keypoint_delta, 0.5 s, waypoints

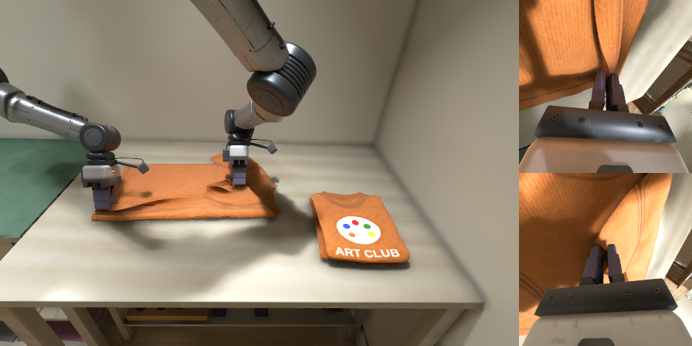R -46 494 664, 3 86 -50, 5 -50 -86, 11. L -396 496 548, 2 87 -50, 5 -50 -87, 7. Base. Camera 1308, 2 57 82, 100 -3 0

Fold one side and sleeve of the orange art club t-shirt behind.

R500498501499511519502488481 L500498501502486477499513523 B500500500
